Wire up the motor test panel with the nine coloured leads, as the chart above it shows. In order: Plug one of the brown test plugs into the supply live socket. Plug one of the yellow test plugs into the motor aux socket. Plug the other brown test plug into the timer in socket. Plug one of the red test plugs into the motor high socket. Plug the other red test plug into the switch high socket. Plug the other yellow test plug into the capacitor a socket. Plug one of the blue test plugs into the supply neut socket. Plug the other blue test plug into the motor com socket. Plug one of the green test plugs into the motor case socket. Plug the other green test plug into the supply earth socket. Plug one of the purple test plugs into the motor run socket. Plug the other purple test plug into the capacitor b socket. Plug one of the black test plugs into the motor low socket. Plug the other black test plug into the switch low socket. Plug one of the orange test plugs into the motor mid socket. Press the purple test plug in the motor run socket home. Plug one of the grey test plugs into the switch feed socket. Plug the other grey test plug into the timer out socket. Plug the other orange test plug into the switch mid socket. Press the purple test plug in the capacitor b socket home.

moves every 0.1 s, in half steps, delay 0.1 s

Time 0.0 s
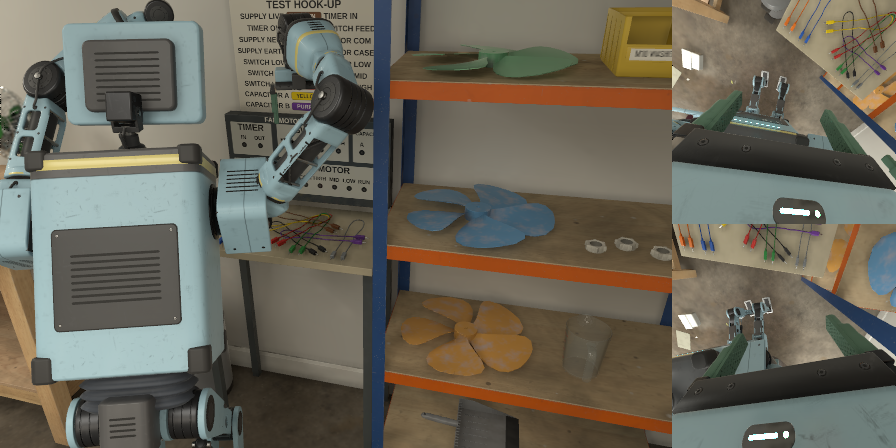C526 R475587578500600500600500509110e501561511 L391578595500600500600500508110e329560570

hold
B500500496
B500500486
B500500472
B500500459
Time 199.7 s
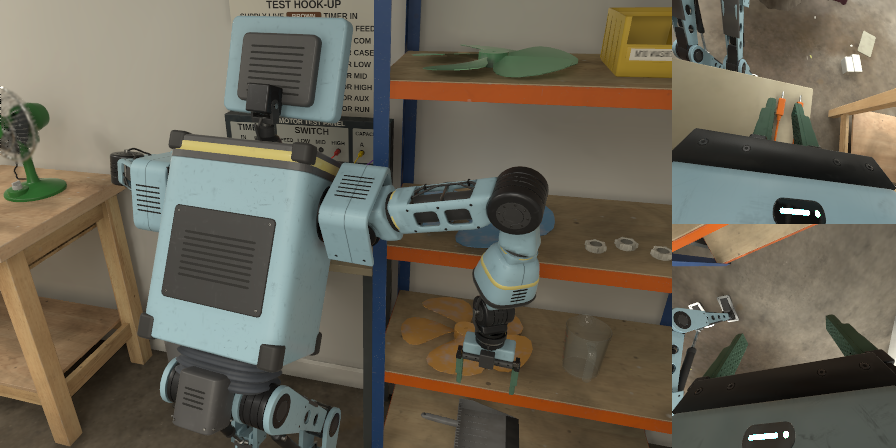C526 R582726493500600500593500464110e580597472 L391688631479574436405500531024e341632622

L499534496
L500516498
hold
L500502500502500500476
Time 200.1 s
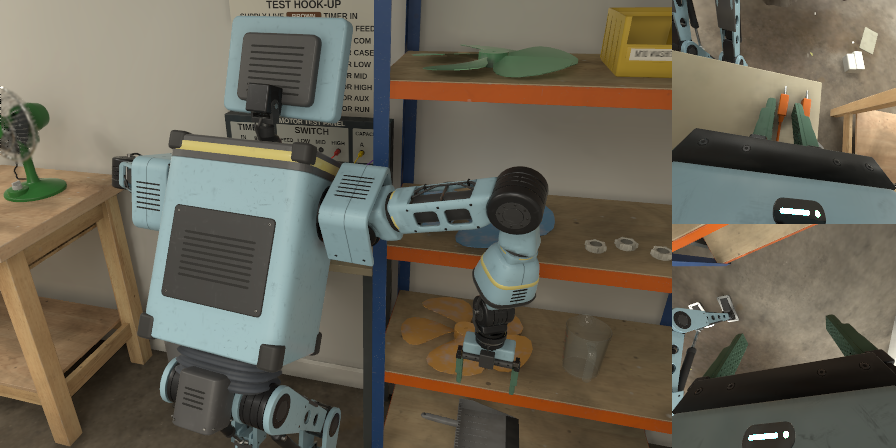C526 R582726493500600500593500464110e580597472 L390694630479574436405499531024e342634622

hold
L500502500500500500500
hold
hold
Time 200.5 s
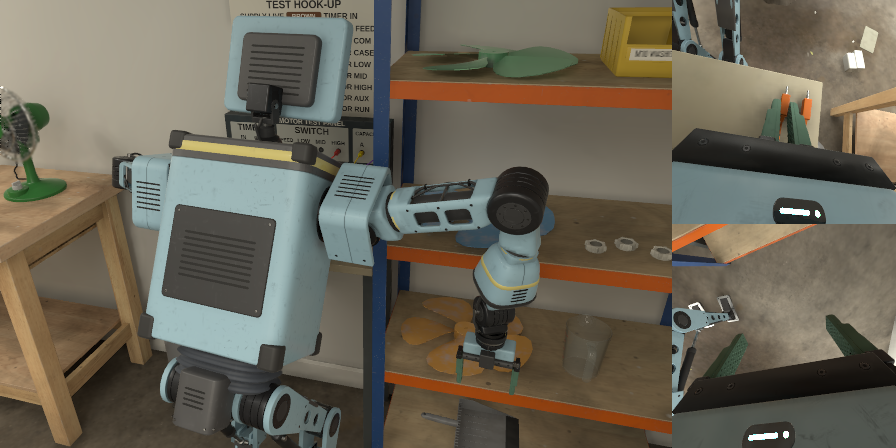C526 R582726492500600500593500464110e580597472 L391694630479574436405500531011e342634622

hold
L495484489
L493464477
L492436467500498500500
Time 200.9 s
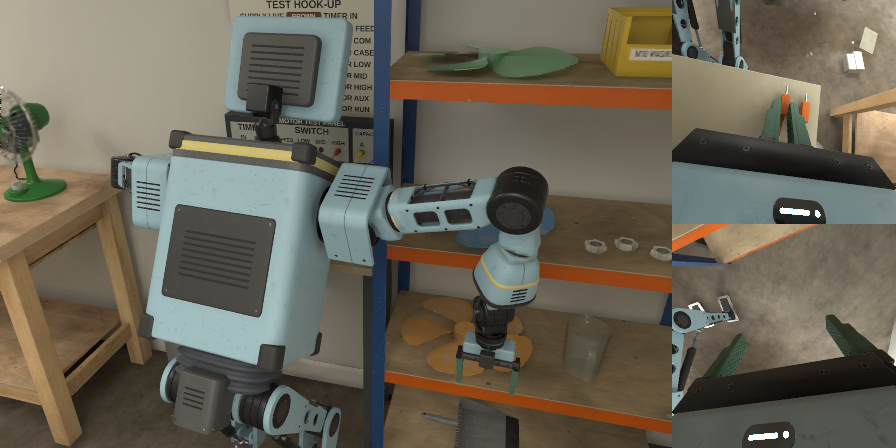C526 R581726493500600500593500464110e580597472 L390690628479575437405499531011e339633620

L499420464500492500500e473470478
L531432482500464500500e483470488
L566454503498436500500
L586474518498420500500
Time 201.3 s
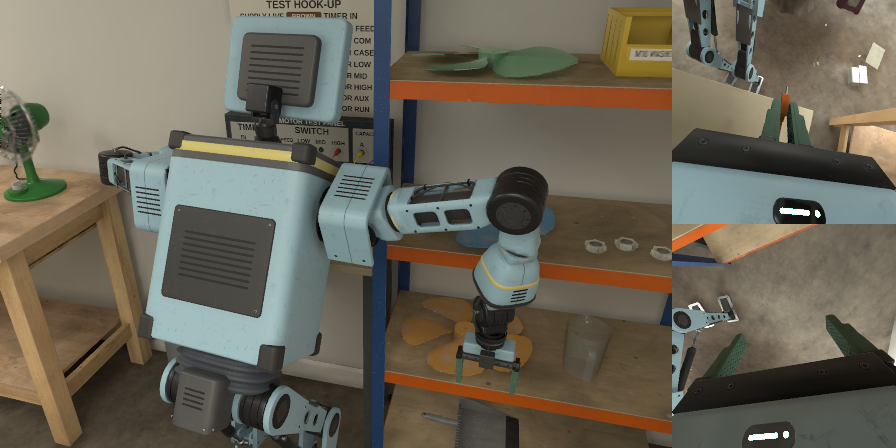C526 R581726493500600500593500464110e580597472 L399676624500575433400499498011e336628617

L592486522498416500500
L591494526500416500500
L593494531500416498500
L595492531500416498500
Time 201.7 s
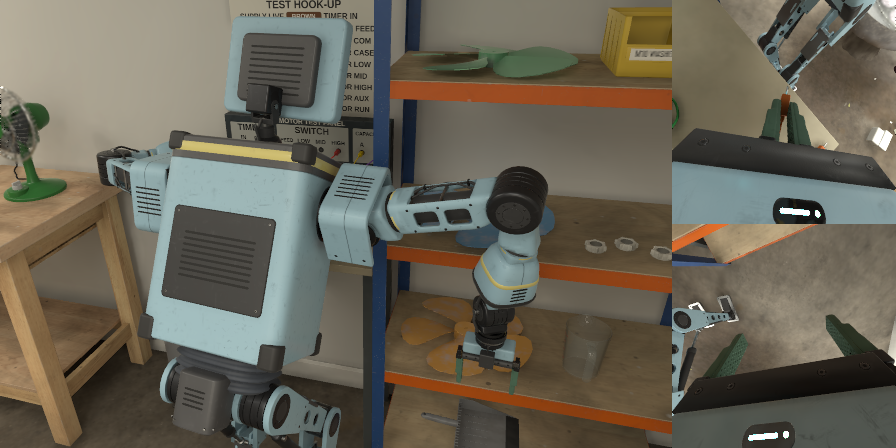C526 R581726493500600500593500464110e580597472 L416674629535574443415499447011e334628616

L593492531502416498500e489494488
L591494528502416500500e493490493
L587494526500418500500e500492500
L578494523500428498500e507496507
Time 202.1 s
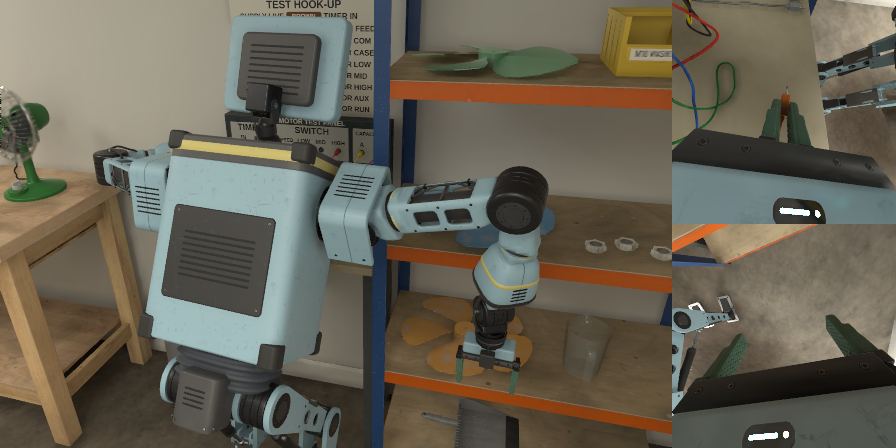C526 R582726493500600500593500464110e580597472 L438673635562575477468498405011e334627615

L566494521502440498500e514496514
L560494518502446500500e519496521
L558494516502448500500e529494528
L554494515502450500500e538492533
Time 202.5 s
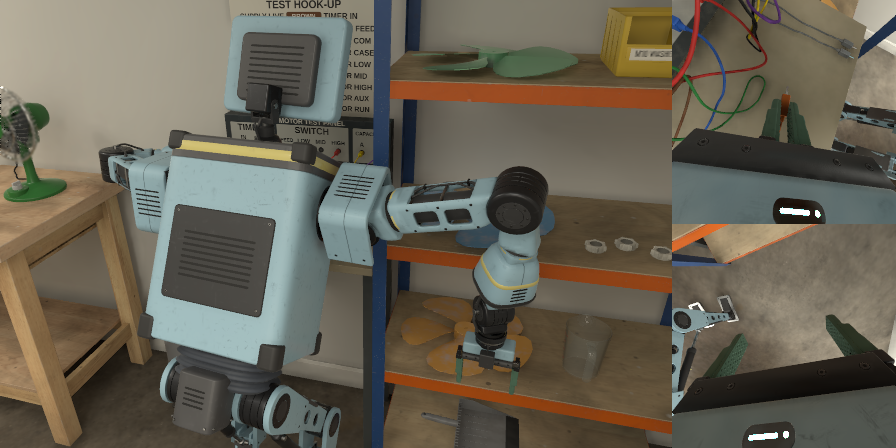C526 R581726493500600500593500464110e580597472 L449671639566575502503500400011e338625620

L552496515500450500500e544508536
L556496516500448500500e559530542
L562496518500442500500e580546551
L566494521500438498500e602554552
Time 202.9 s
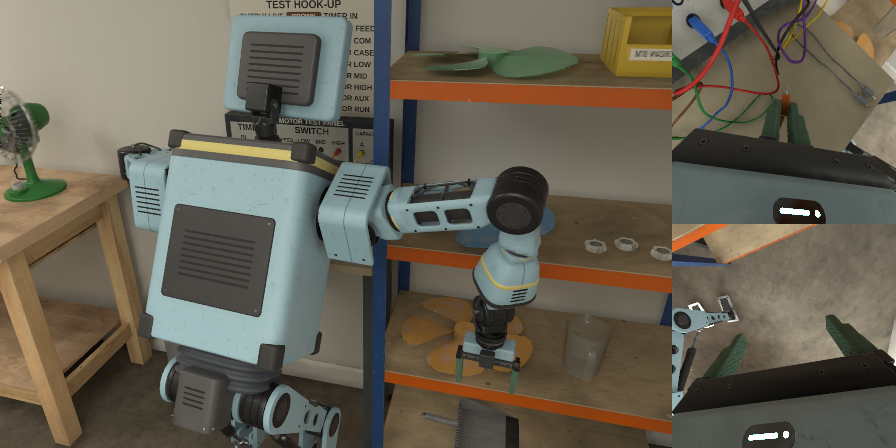C526 R582726493500600500593500464110e580597472 L461671642560575527541500409011e351630629

L574492522500430498500
L583490525502422500500
L589494530502420500500e688508539
L588496536502422500500e681490520
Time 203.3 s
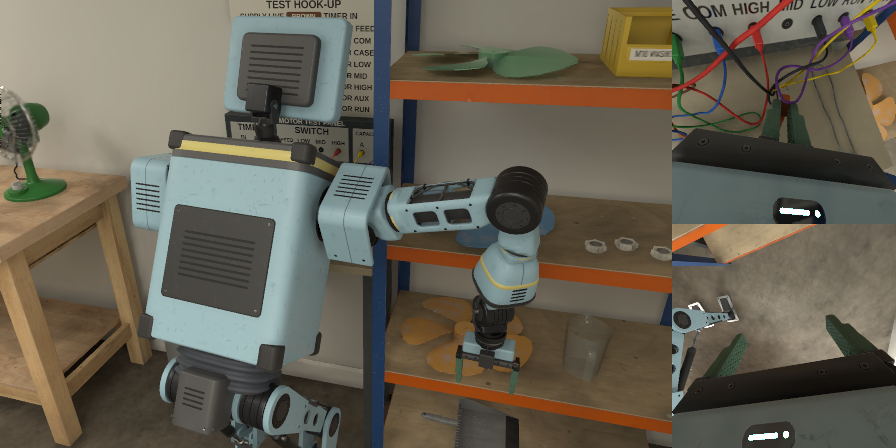C526 R582726493500600500593500464110e580597472 L481669649534574557586499449011e384637639

L570500548500440500500e637488504
L550508561500464502500e585496495
L528512560500482502500e541502495
L516510547e514500498
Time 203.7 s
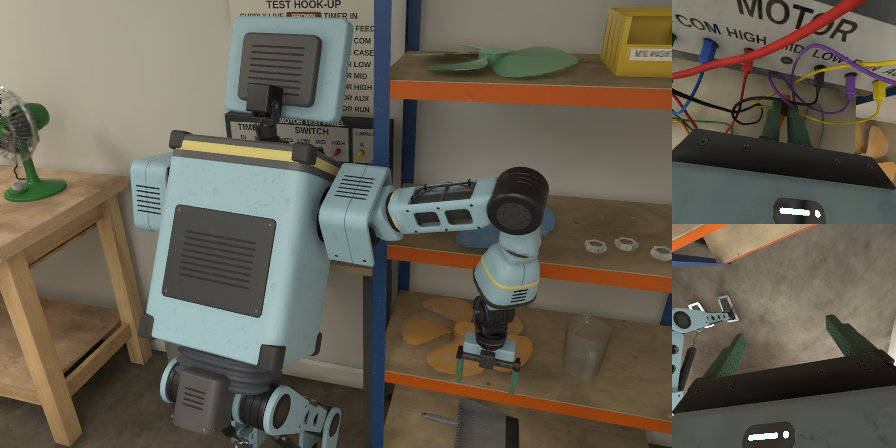C526 R582726493500600500593500464110e580597472 L491670659519575564596500472011e405636639

L506506529
L504502515
L501502508
hold
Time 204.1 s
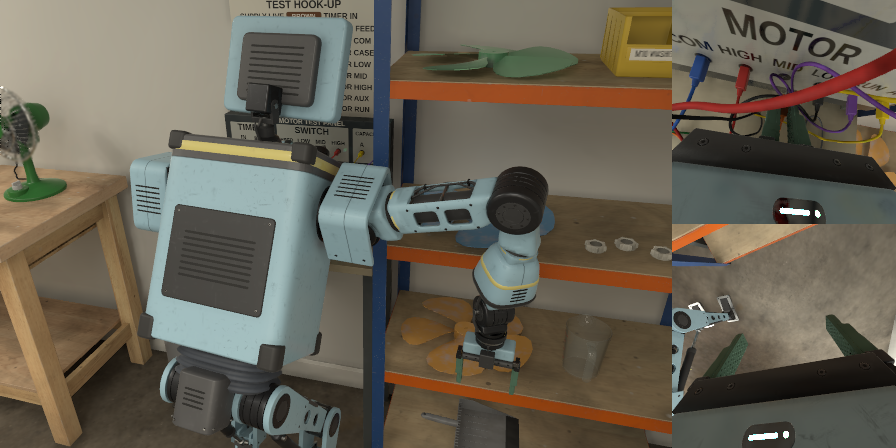C526 R582726493500600500593500464110e580597472 L492671663519575564596500472011e406636639

hold
hold
L495502479
L489506458498500500500
L483512445487500504500
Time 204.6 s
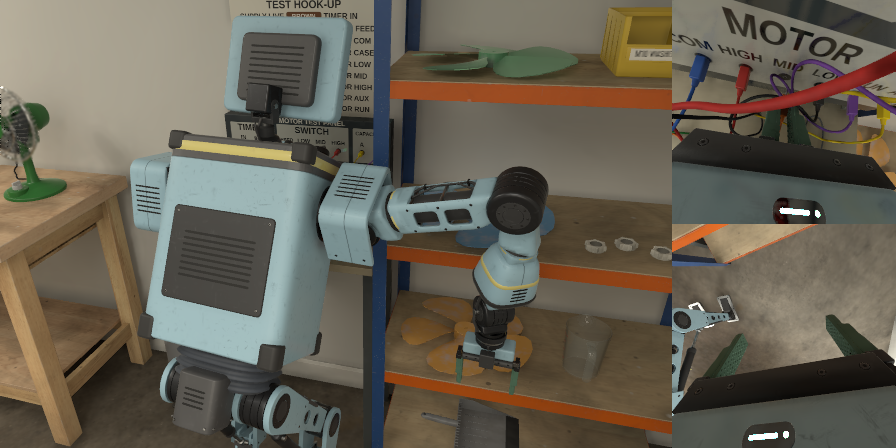C526 R582726493500600500593500464110e580597472 L491671660519575564596500472011e405637639

L482516439475500509500e504504499
L482520439464498511500e504504499
L482518439460498513500e504508499
L480508439471500508500e502508498
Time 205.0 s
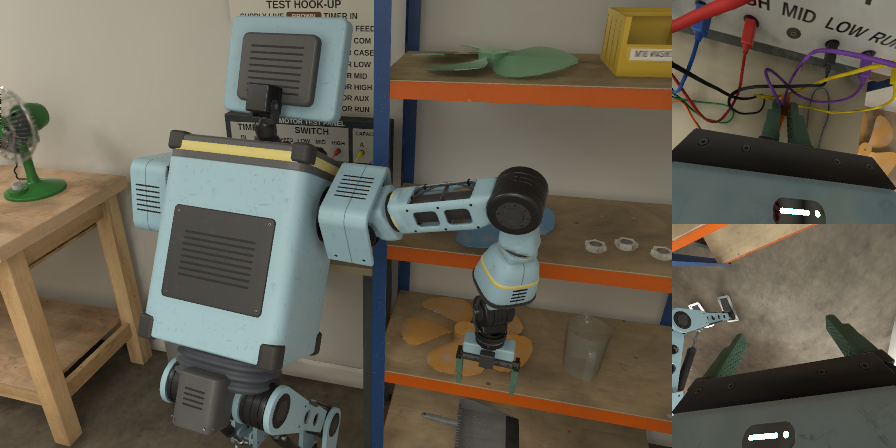C526 R582726493500600500593500464110e580597472 L487675648514587548596500472011e406638639

L478494439e494490503
L479474449506500499500e495456507
L483454463521500495500e497428510
L492440483529500492500e505412505
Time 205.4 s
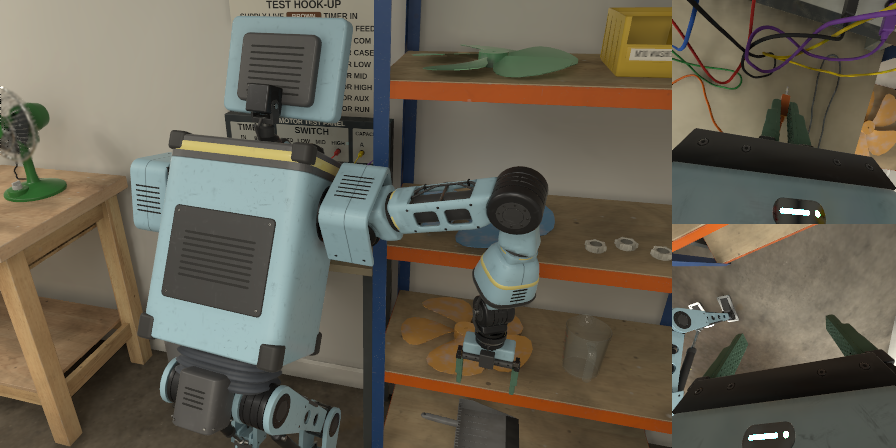C526 R581726493500600500593500464110e580597472 L482670635514587547596500472011e405630640

L498436498531500492500e508418501
L502444502527500494500e506432499
L500460502519500494500e507448495
L500476502511500495500e505466495
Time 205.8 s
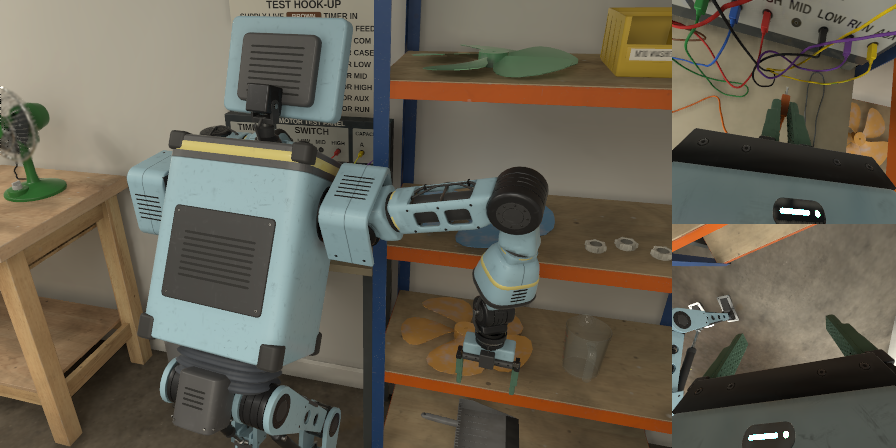C526 R582726493500600500593500464110e580597472 L482659635518577562596500472011e406615640

L500492500504500499500
hold
hold
L506498517
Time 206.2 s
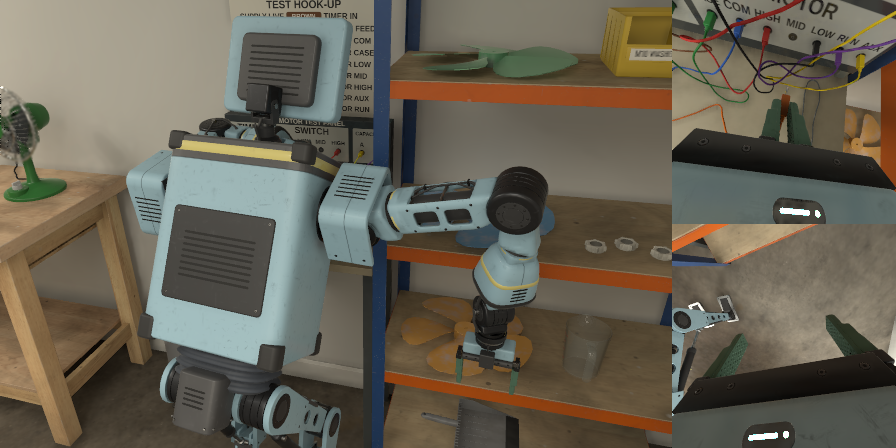C526 R582726493500600500593500464110e580597472 L482657635519574564596500472011e406613640

L510498532
L511500538
L509502538
L511500540
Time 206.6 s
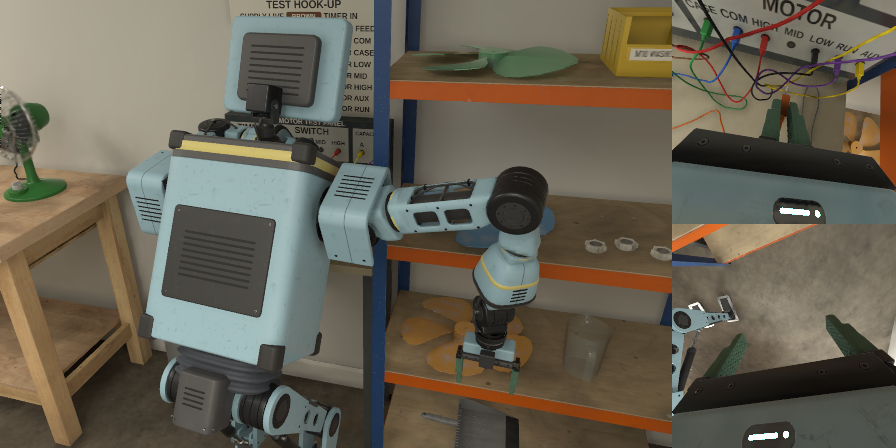C526 R582726493500600500593500464110e580597472 L484657641519575564596500472011e405614640

L511500540e492496501
L511500538
L511500538
L514506534
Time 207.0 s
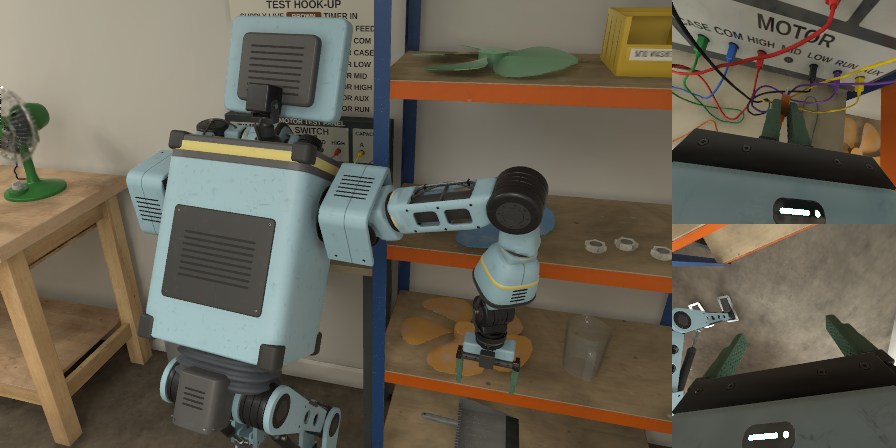C526 R582726493500600500593500464110e580597472 L487657651519575564596500472011e404614640

L518512531
L519510539
L518506549
L514506548e506500499
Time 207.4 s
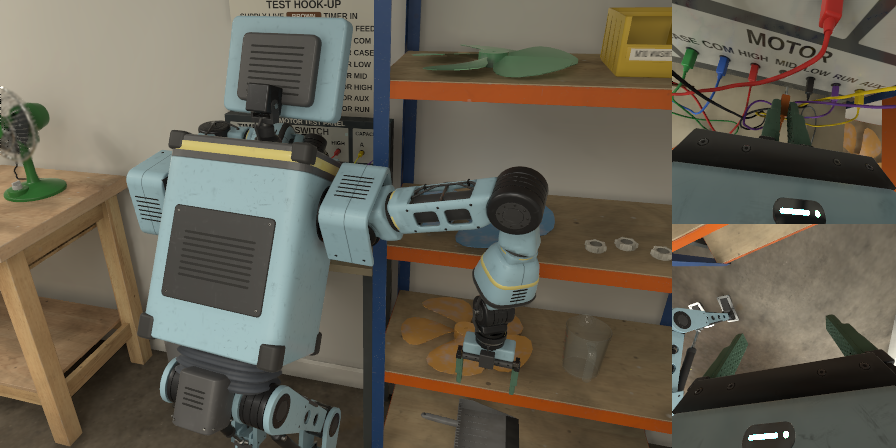C526 R582726493500600500593500464110e580597472 L490659658518575564596500472011e405616640

L511512538
L507520521
L503530506
L500530500
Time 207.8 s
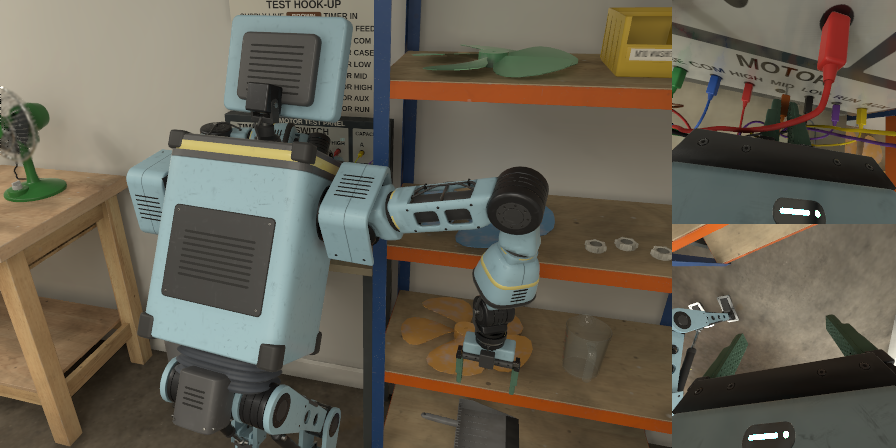C526 R582726493500600500593500464110e580597472 L492663665519575564596500472011e406618640

L498530500
L500528500
L500526500
L500518498
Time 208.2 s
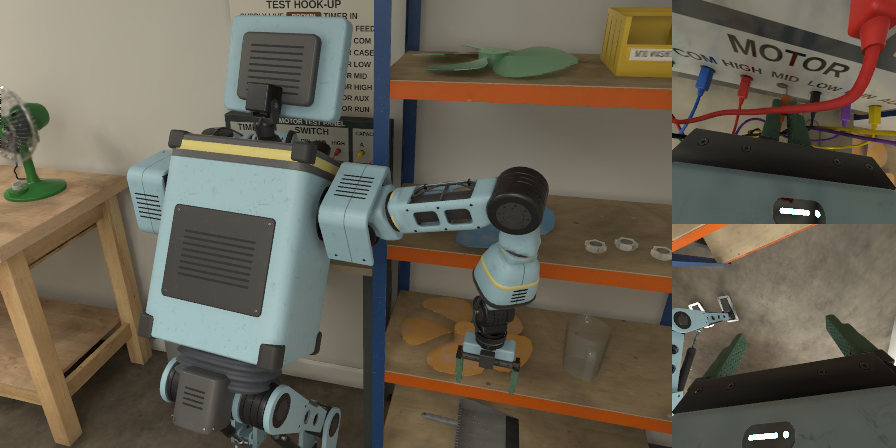C526 R582726493500600500593500464110e580597472 L492670665519575564596500472011e406622640

L500506500
hold
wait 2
L496498499
L494494499
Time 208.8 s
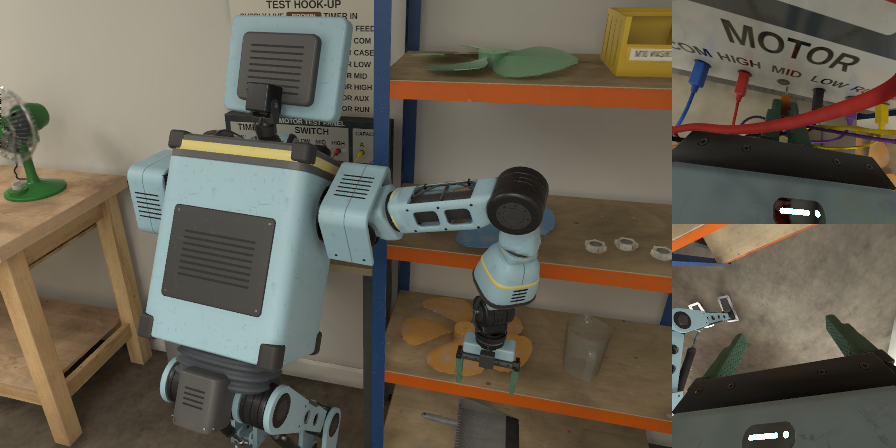C526 R582726493500600500593500464110e580597472 L492670665519575564596500472011e406622640

L492492501
L492494501498500502500
L495498505
L501498508500500500500
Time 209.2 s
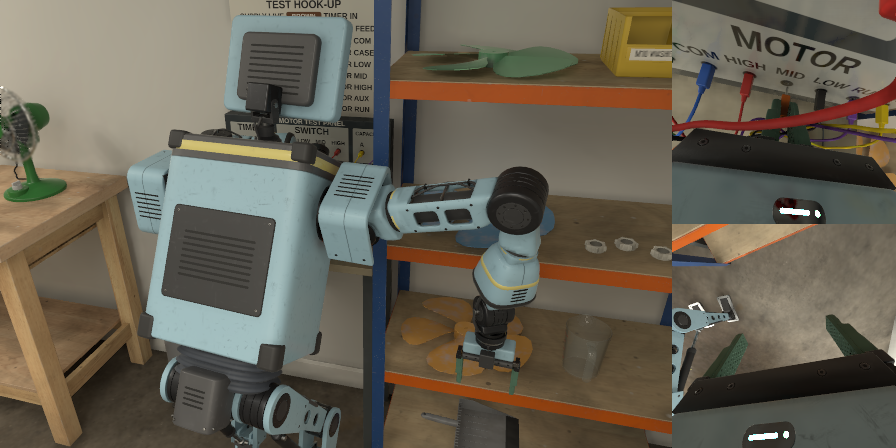C526 R582726493500600500593500464110e580597472 L490669665518575563596500472011e405622640

L503500510
L503500510e502494500
L503500510
L504500513
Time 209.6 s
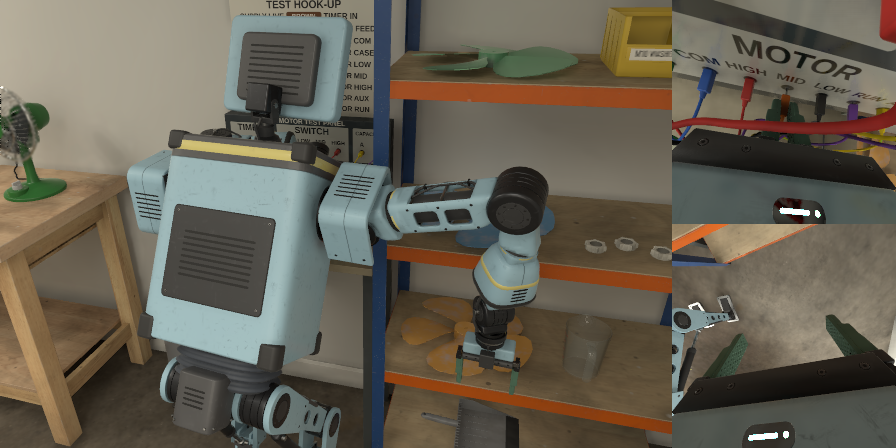C526 R581726492500600500593500464110e580597472 L491669666518575564596500472011e405621640

L506500515
L506502517
L506502517
L506502519
